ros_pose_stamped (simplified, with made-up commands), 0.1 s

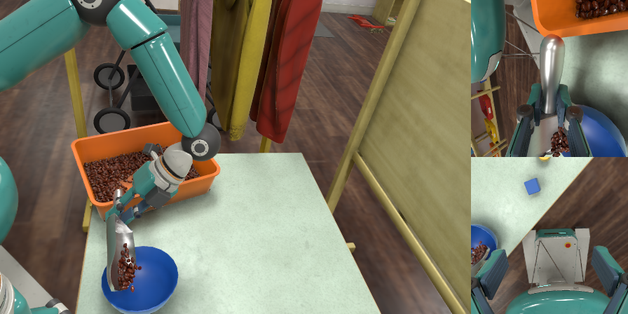R 551 32 281, 0 0 -100, 0 -100 0, 96. L 334 324 105, -39 -55 -74, 44 60 -67, 16. Camera 759 22 684, -40 67 -62, 79 59 13
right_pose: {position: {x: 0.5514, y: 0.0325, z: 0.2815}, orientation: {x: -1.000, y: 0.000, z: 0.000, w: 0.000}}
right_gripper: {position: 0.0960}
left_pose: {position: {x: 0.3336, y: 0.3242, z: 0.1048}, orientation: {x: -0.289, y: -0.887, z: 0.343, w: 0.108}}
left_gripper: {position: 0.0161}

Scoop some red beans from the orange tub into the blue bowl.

left_pose: {position: {x: 0.3353, y: 0.3261, z: 0.1056}, orientation: {x: -0.275, y: -0.857, z: 0.416, w: 0.129}}
left_gripper: {position: 0.0003}
